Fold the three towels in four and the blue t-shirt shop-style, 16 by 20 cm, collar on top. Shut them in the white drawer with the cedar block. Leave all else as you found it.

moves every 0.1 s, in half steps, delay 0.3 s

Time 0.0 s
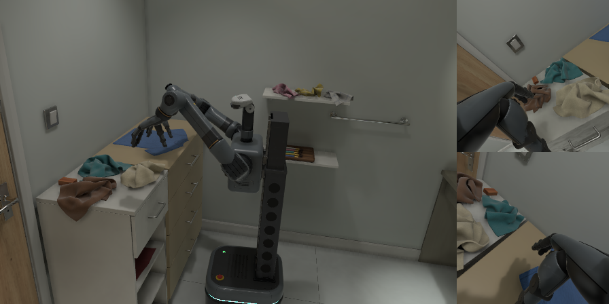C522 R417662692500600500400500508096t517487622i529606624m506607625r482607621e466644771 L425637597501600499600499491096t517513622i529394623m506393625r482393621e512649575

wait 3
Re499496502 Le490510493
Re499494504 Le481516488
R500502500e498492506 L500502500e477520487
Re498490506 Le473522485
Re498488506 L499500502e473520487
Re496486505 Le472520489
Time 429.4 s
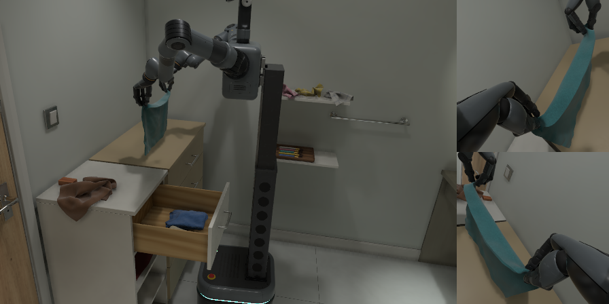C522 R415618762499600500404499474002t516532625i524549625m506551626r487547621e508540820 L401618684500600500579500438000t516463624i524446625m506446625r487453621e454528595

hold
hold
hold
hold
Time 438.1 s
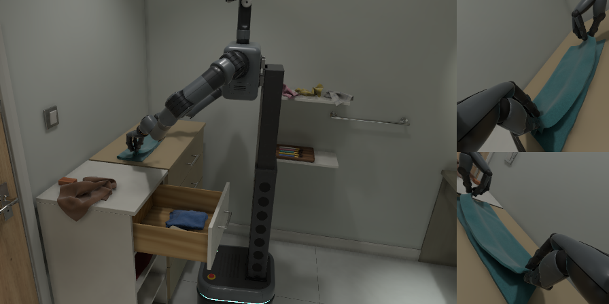C522 R400681766470595492408469475002t516533625i524550625m506552627r487547621e511606807 L387681686487599510578517439000t516462624i524445625m506446625r487453621e455595601

hold
R501506498 L502506501
R501512498 L502512499
R502516499 L502516499
R502516501 L502516499498498499500
R502516499498500499500 L504516501499498498500
R502516501 L504516501
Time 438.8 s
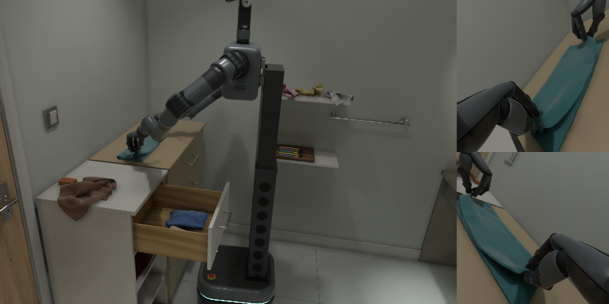C522 R400682765470595492408469475002t516533625i524550625m506552627r487547621e511607806 L387682686487599510578517439000t516462624i524445625m506446625r487453621e455596601

R502516501 L502516499
R502514499 L502514499498500499500
R502510501
hold
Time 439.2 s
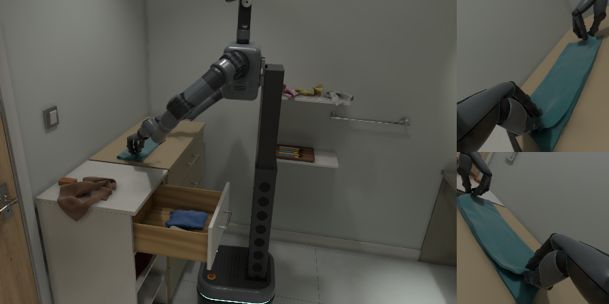C522 R401685765471595491408469475002t516533625i524550625m506552627r487547621e512610804 L388685686488599509578516440000t516462624i524445625m506446625r487453621e456599602

R500500500
hold
hold
hold
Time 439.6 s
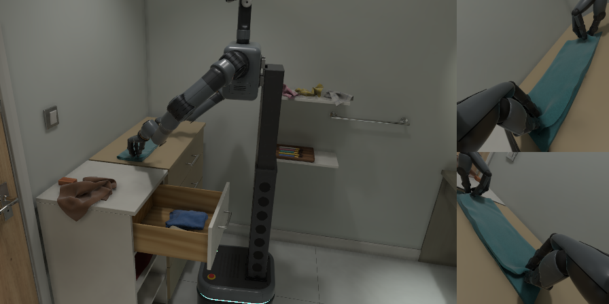C522 R401688765471595491408469475002t516533625i524550625m506552627r487547621e513612802 L388688686488599509578515440000t516462624i524445625m506446625r487453621e456599603

Rt502523492i499489496m500492496r500503500 Lt503481493i499511496m500506497r500498501
Rt501510496i500504501m500503498r499511501 Lt502496497i500499499m500496499r499488502
Rt501495498i501516501m500515499r498523502 Lt501512499i501485500m500484499r498478501
Rt500489499i502521500m500517499r498517500 Lt501518500i502483500m500486499r498477499
Rt500486500i502520498m500516499r499509499 Lt500519501i502482500m500485500r499484499
Rt500491500i501511498r499506499 Lt500510500i501492499
Rt500497500i500503500m500503500 Lt500503500m500496500
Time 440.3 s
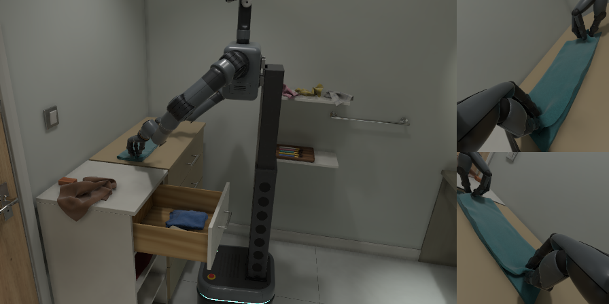C522 R401688765471595491408469475006t517533624i524555626m506557625r486558622e512612803 L388688686488599509578515440006t517463623i524442625m506440625r486442622e456599603

hold
Rt500501500
hold
hold
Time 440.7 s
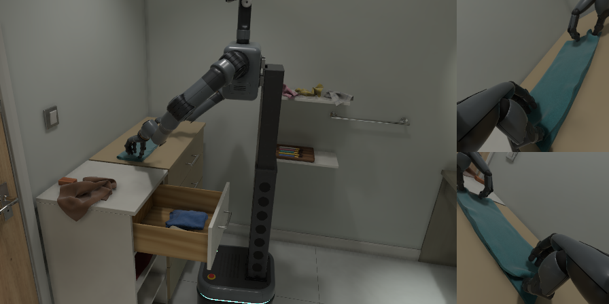C522 R401688765471595491408469475035t517521623i526573624m506572625r485569621e512612802 L388688686488599509578515440038t517480624i526426624m506426625r485426621e456599603

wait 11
R508500502 L503498497501500498500
R516498503 L506496494e495486494
R525496506502500501500 L509492490501502498500e497482491
R533496508 L512488489499502498500
R539494510501500496500 L516484488499502498500
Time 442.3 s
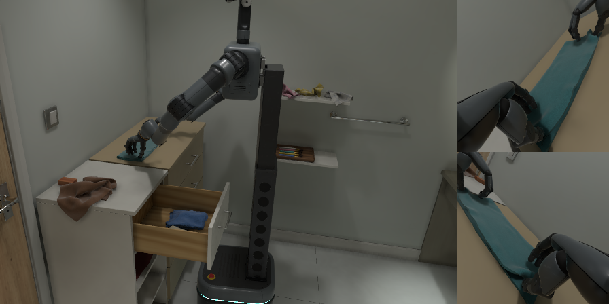C522 R402688766471595491408470475033t517522623i526572625m506572625r485572621e513612803 L389688686489599509579514440038t517480624i526426624m506426624r485426621e456599603

R537488509502500494500e514466529 L516480488499504498500
R529482513502500492500 L516476490497508497500
R522478515501500490500 L515472492495510496500
R517472518502500488500 L516468496495512494500
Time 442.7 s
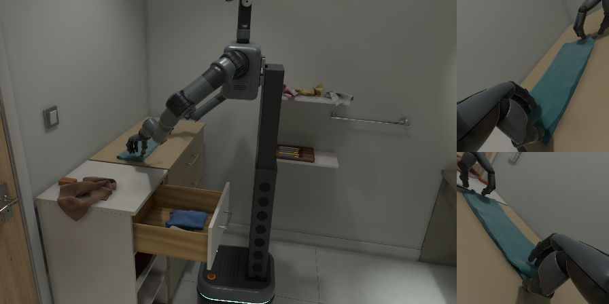C522 R409686767472596493408471475033t517522623i526572625m506572625r485572621e519609804 L392685683490599508578513438038t517480624i526426624m506426624r485426621e455595600

R517466520504500489500 L515466498495514494500
R514462521504500489500 L511464497495514494500
R511462520504500489500 L509466497495514494500
R506462521504500487500 L506468502497516497500
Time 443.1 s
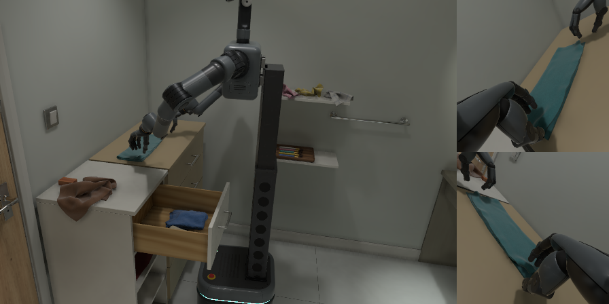C522 R415681771479598494406478474033t517522623i526572625m506572625r485572621e518598813 L395678682494600506573509432038t517480624i526426624m506426624r485426621e453586597

R504464522502500486500 L501470504497520497500
R501464523502500488500 L501470511495522496500
R499466523504500489500 L500472515495520496500
R498468520504500489500 L503476518497520497500
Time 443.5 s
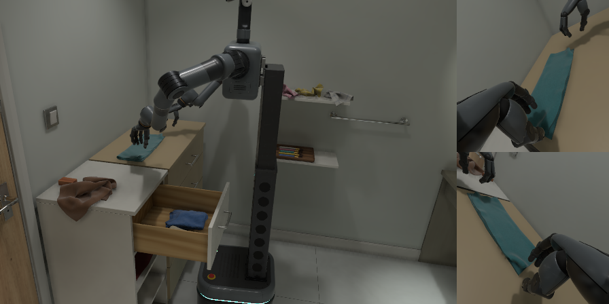C522 R417673776488599497404487474033t517522623i526572625m506572625r485572621e513582819 L397671682497600504564505424038t517480624i526426624m506426624r485426621e449575596

R499472518503500490500 L504480516497518497500
R500478515502500492500 L503484511496512499500
R499486510502500494500 L501488509498508499500
R498492506
